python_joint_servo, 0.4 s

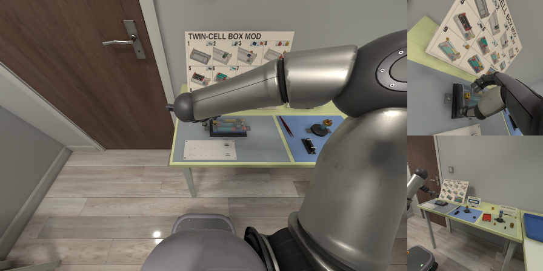R joints 141 12 53 114 -90 -78 124, 469 -21 71, 12 -8 -99, 80 -58 15, 44, tips 12 11 105, 20 68 105, 4 67 105, -8 34 55. Torso joints 596. Base. Camera 123 0 456, 58 1 -82, 1 -100 0
arm.servo_j([2.459, 0.216, 0.920, 1.990, -1.568, -1.363, 2.168])
arm.gripper.move(0.044)
arm.move_thumb(0.012, 0.011, 0.105)
arm.move_index(0.020, 0.068, 0.105)
arm.move_middle(0.004, 0.067, 0.105)
arm.move_ring(-0.008, 0.034, 0.055)
torso.move(0.596)
base.move(0.000, 0.000, 0.000)

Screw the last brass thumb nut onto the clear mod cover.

arm.servo_j([2.468, 0.243, 0.907, 2.006, -1.567, -1.360, 2.157])
arm.gripper.move(0.033)
arm.move_thumb(0.012, 0.018, 0.105)
arm.move_index(0.020, 0.060, 0.105)
arm.move_middle(0.005, 0.060, 0.105)
arm.move_ring(-0.008, 0.034, 0.056)
